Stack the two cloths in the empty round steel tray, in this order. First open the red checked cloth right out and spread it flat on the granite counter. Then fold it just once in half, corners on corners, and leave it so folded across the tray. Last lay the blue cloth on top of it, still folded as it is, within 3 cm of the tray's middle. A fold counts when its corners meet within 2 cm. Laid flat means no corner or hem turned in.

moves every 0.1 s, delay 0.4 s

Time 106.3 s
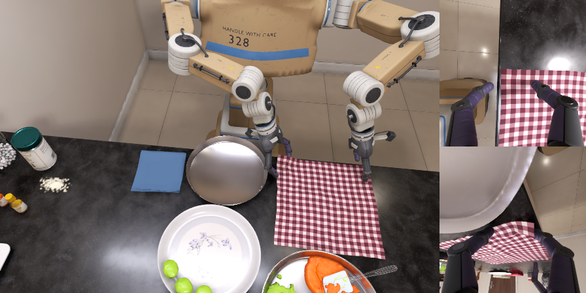C554 R545711389540587472557500582065t500459646i500541646e471639435 L608711387528595484498484401066t500541646i500458647e623619428

R499498504500496501500 L500498503
R499498504500496500500
R499498503500496500500 L499498503
R500498503500496500500 L499498503
R500498504500496500500 L500498503
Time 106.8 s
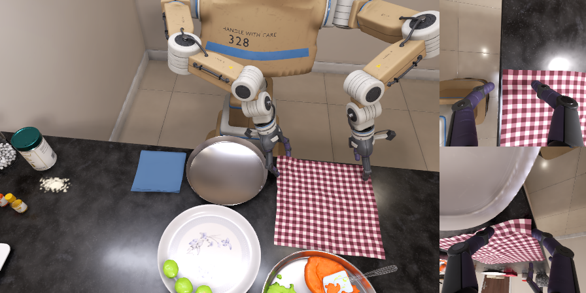C554 R545711390541588475552500586065t500459646i500541646e471639435 L608711388528595484498484401065t500541646i500459647e624619428

R500498504500496500500 L500498503
R499498504500496500500 L500498503
R499498504500496500500 L500498503
R499489504500497500500 L501488503e498492502
R500472505 L502471504e497475509
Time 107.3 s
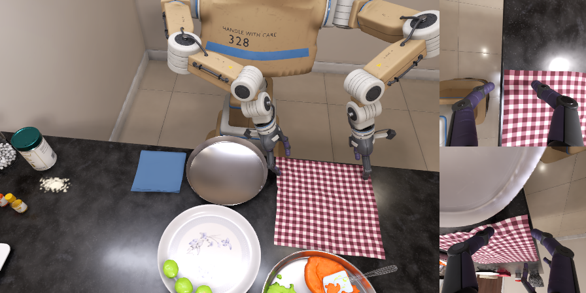C554 R546711391543588478545500589065t500459646i500541646e470638435 L608711388528595484498484401065t500541646i500459647e624619428

R500459504502504499500 L502460502
R499457501505512496500e500477503 L502462498500500502500
R498462496509523493500 L501470492500500504500
R498471491513535489500 L501479488500500506500
R497479488516542486500 L500485485500499507500
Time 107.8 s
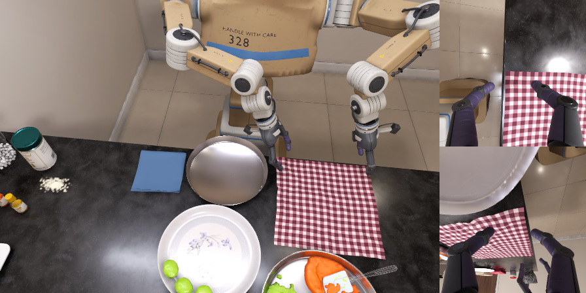C554 R546703393544588480541500591065t500459646i500541646e470635435 L609703389528595484498484401065t500541646i500459647e625613431

R497484489517543486500 L499489484499499508500
R497487490517543486500 L498491485499500508500
R498489489518544485500 L499492485499500509500
R498491488518544485500 L499494484499500510500
R498493486518544485500 L499496482499500511500
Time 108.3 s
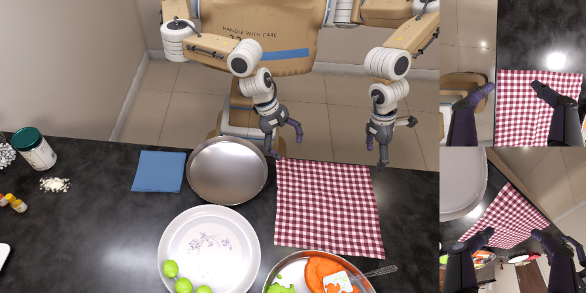C554 R546687388546585474580472553065t500459646i500541646e468629436 L610691383519597484501484401065t500541646i500459647e627607435

R498496484519543484500 L500498481500500513500
R498501483521541482500 L500499481500499517500
R498505482522539480500 L500501481500498520500
R499509483522537478500 L501503482501497522500
R498511484522536476500 L501505483502496522500
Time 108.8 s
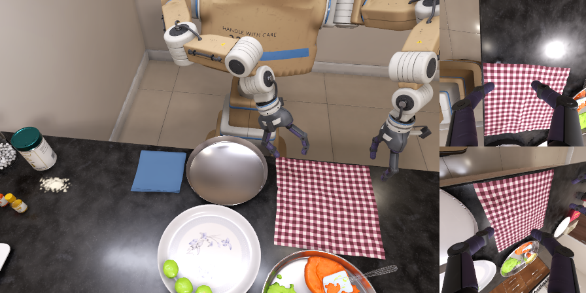C554 R545683380544583466578446469065t500459646i500541646e471632436 L609689374500599483504483401065t500541646i500459647e630609435

R498512484522536474500 L501506484502495522500
R498512485521534474500 L501505485502495522500
R499513486521534474500 L501505485502495523500
R499511487520532476500 L500505487501496521500
R499509490516526481500 L500504490501497517500
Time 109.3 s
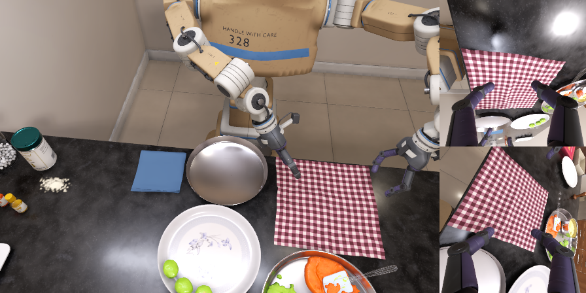C554 R545687370553579467512455411065t500459646i500541646e477637437 L609691363464592485514489402065t500541646i500459647e632619432

R499505494511518487500 L500502495501498512500
hold
R499499503500502499500 L498499503
hold
hold
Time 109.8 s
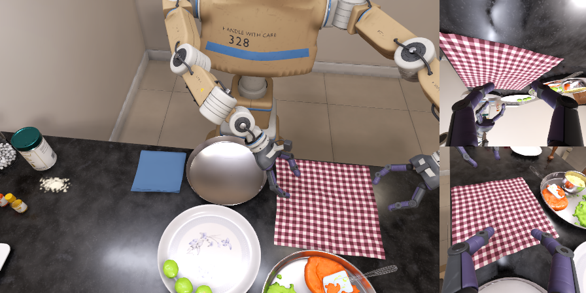C554 R546694362563568461450497414065t500459646i500541646e474649436 L610694355435574484523500403065t500541646i500459647e626635425

hold
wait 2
R498498505
R498497505 L498498504
hold
R499498504
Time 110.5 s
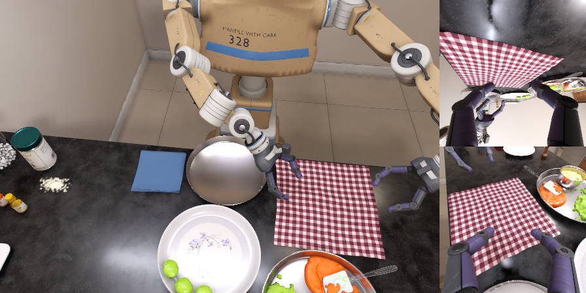C554 R546694361563567460446500416065t500459646i500541646e474651436 L610694354433573484524500403065t500541646i500459647e625639425

hold
hold
R498505504499499498500 L497504505500500499500
R498515504497497495500 L496513505500501497500
R497524503495494492500 L494523505501502494500
R497531502494492490500 L493529506501503493500
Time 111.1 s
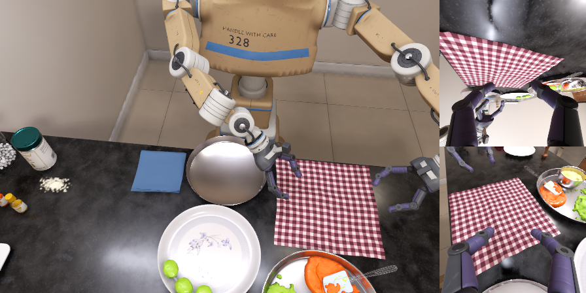C554 R546694361563567460446500416065t500459646i500541646e473651436 L610694354433573484524500403065t500541646i500459647e625639425

R497531503495494491500 L494529506501503493500
R498525504497496495500 L496523505501502495500
R499518504498498497500e514495501 L497517504500501497500
R499510504e512495500 L498510504500500498500
R498504504e506498500 L498504504
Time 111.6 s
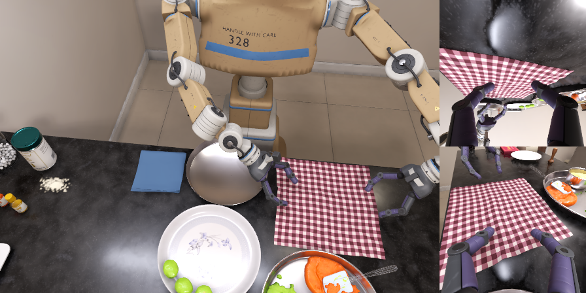C554 R546706362573556462454500411065t500459646i500541646e470660437 L608706355439578487520500402065t500541646i500459647e623643424

hold
hold
hold
R498500504
hold
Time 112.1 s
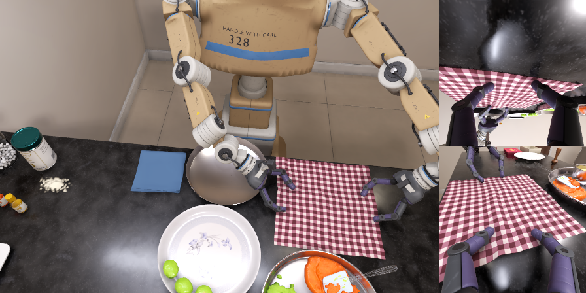C554 R546713361577552463457500410065t500459646i500541646e474661438 L608712355442581489519500402065t500541646i500460646e620648423

Lt500499500
Ri500500501
hold
hold
R499501505t500505500i500495500 Lt500495500i500505500
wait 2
R499501504501500501500t500505500i500495500 Lt500495500
Rt500505500e502498500 Lt500495500i500505500
Rt500505500i500495500 Lt500495500i500500501
R498501505t500505500i500495500 Lt500495500
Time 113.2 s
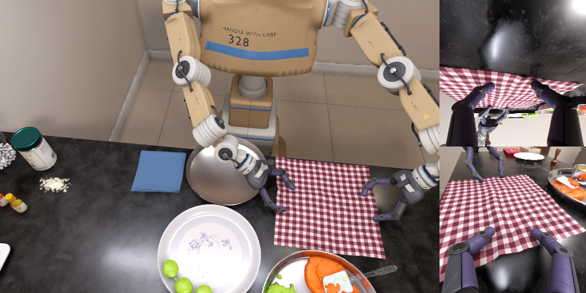C554 R546713361577552462456499410062t500461646i500540647e474661438 L608712355442581489519500402063t500540646i500460646e620649423

Rt500506500i500500499 Lt500495500
Lt500494500
Rt500506500
Rt500506499 Lt500494500
Rt500506499 Lt500494500
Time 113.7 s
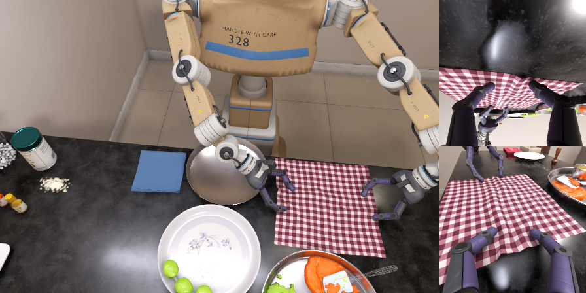C554 R546713361576553463456500410057t500465646i500538647e474661438 L608712355442581489519500402059t500536646i500461647e620649423

Rt500506499 Lt500494500
Rt500506500i500500501 Lt500493499i500500499
Lt500493499
Rt500506500 Lt500493499
Rt500506499
Rt500507499 Lt500494500
Lt500494500
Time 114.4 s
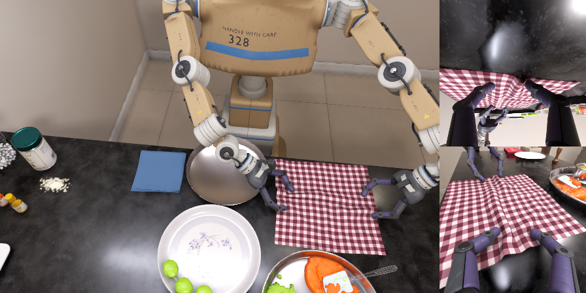C554 R546713362577553463457500410051t500470646i500538646e473661438 L608712355442581489519500402053t500529647i500460647e620648423

Rt500506500 Lt500494500
Lt500493499
Rt500506500 Lt500492499
Rt500507499
Rt500507499 Lt500493499
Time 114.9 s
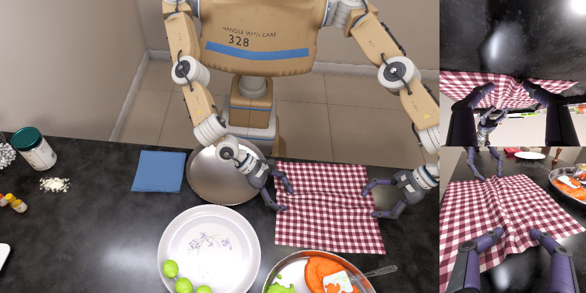C554 R546713362577553463457500410045t500476646i500538647e473661438 L608712355442581488519499402049t500525647i500460646e620648423

Rt500507499 Lt500493499
Rt500507499
Lt500494500
Rt500506500 Lt500495500
Rt500506500 Lt500494500
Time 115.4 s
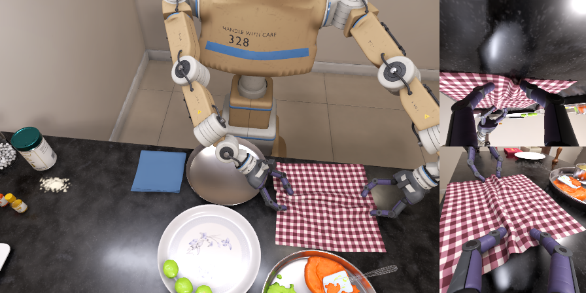C554 R546713362577553463457500410040t500481647i500538647e473661438 L608712355442581488519499402043t500520647i500460646e620648423

Rt500506500 Lt500493499
Rt500507499 Lt500493499
Rt500508499 Lt500493499
Rt500508499 Lt500494499
Rt500508499 Lt500494499
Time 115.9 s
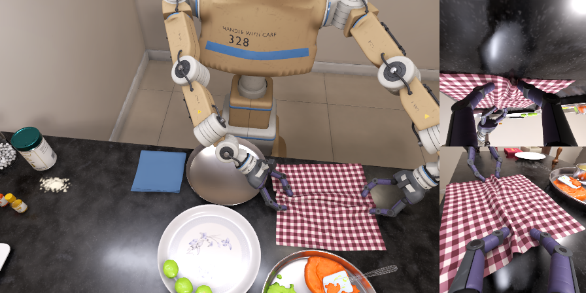C554 R546713362577553463457500410035t500487647i500538647e473661438 L608712355442581488519499402038t500515647i500460646e620648423

Ri500499500 Lt500494500
Rt500512494i500483497 Lt500494500
Rt500521487i500468491 Lt500494500
Rt500527482i500459484 Lt500494497i500507500
Rt500519488i500469487 Lt500485491i500524496
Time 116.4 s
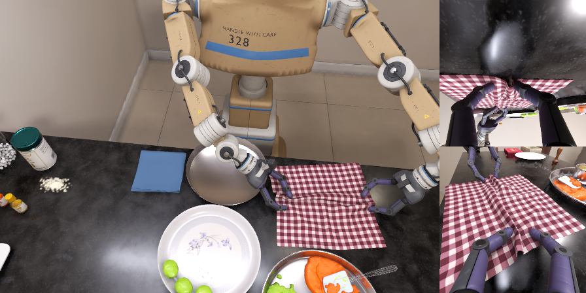C554 R546713362577553463457500410028t500493648i500538647e473661438 L608712355442581488519499402032t500508646i500460646e620649423

Rt500517490i500471488 Lt500477485i500537489
Lt500478486i500538486
Rt500517489i500470487 Lt500486493i500525491
Ri500469487
Ri500469486 Lt500486491i500528489
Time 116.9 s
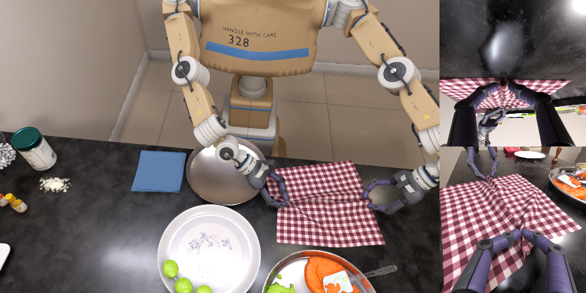C554 R546714362576553463457500410000t500507641i500522644e473661438 L608713355442581489519500402006t500495641i500473644e620649423

Lt500485490i500531487
Ri500468486 Lt500485489i500531486
hold
Li500531486
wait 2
R499493504501501501500 L498492504499500501500
R499485505501502503500 L498485504499500502500
R499476505501502505500t500515489i500471487 L499477504499499503500t500486491i500528489
R498471505501502506500t500510494i500480493 L499472505499499503500t500492495i500519494
